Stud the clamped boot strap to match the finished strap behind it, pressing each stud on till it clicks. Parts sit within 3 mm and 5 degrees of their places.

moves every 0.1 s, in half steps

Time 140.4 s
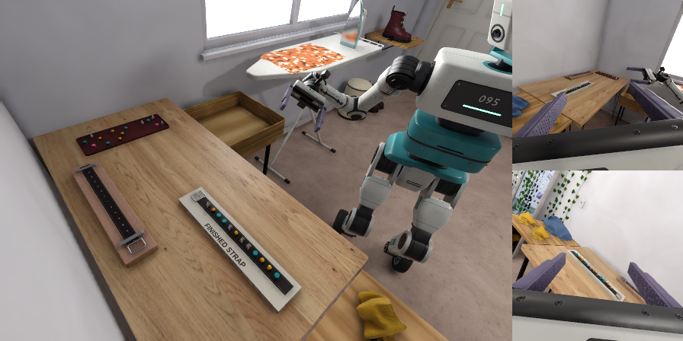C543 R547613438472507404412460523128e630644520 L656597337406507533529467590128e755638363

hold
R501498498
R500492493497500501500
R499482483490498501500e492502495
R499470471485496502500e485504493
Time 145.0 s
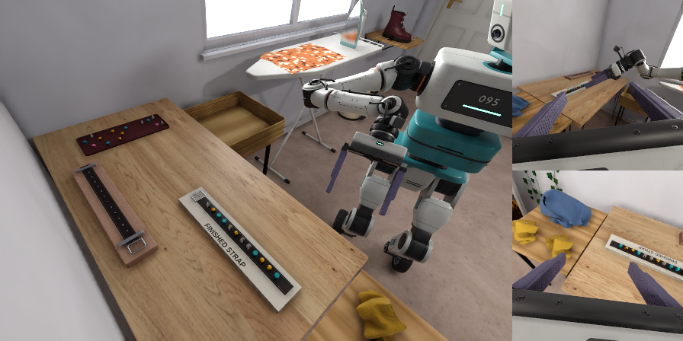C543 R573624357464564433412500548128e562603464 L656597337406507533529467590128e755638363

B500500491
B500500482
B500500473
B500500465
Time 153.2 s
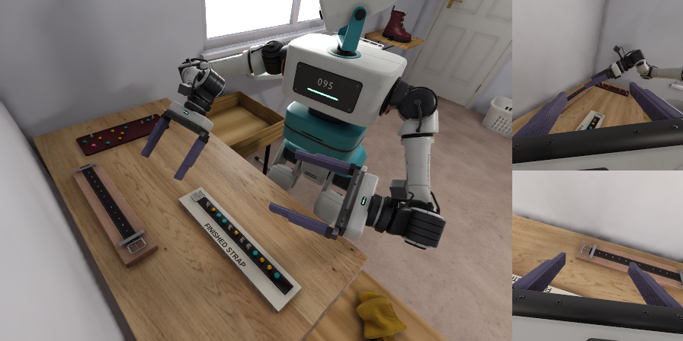C543 R444624381454564439420500561128e449603488 L523597349412507546542467585128e625638360

R482504529500508500500
R469506552500514500500
R458510570500520500500
R449512588500524500500
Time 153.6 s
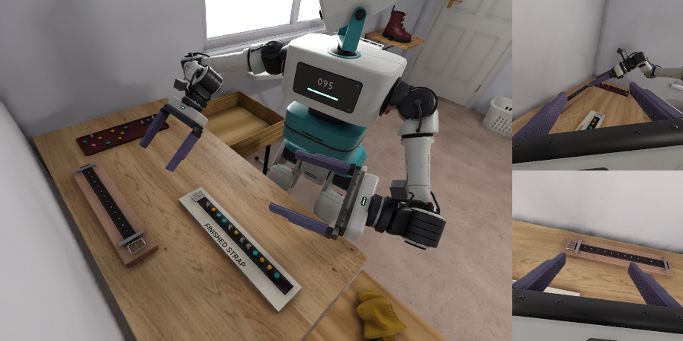C543 R436626394446564445429500570128e449601498 L523597349412507546542467585128e625638360

R446512600500526500500
R446512608500528500500
R447514609500530500500
R449514610501530498500
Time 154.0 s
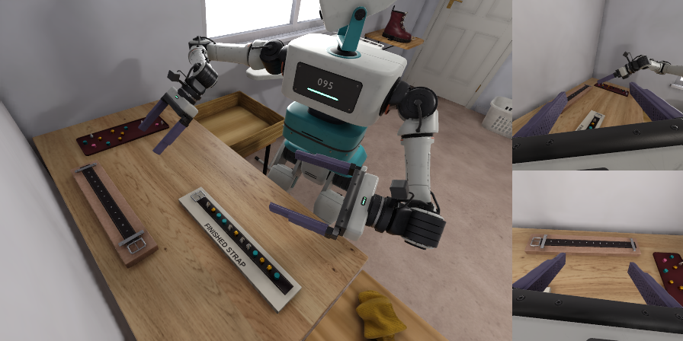C543 R424628418436564458445501584128e453592518 L523597349412507546542467585128e625638360

R452514612503528499500
R455514611502528501500
R459514614500528500500
R460514615500528500500
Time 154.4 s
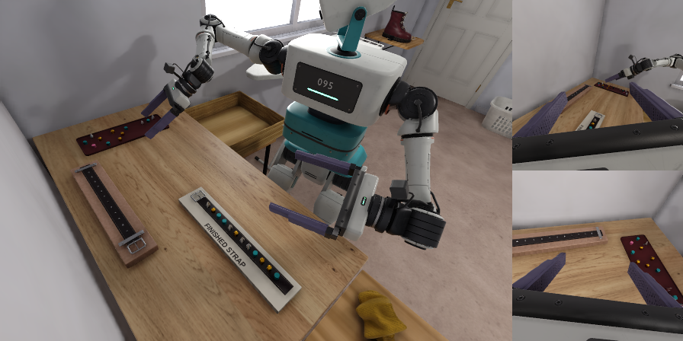C543 R414631443428564473465501594128e463576534 L523597349412507546542467585128e625638360

R463514614500528500500
R466514616501528498500e550448537
R469512616503528499500
R474510604502526501500
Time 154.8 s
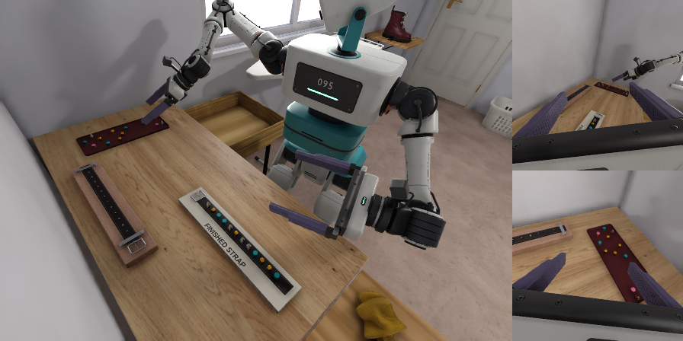C543 R407634468424564488485500599128e474563543 L523597349412507546542467585128e625638360

R480510587500522500500
R486508562501516498500
R491504540501510498500
R495502518
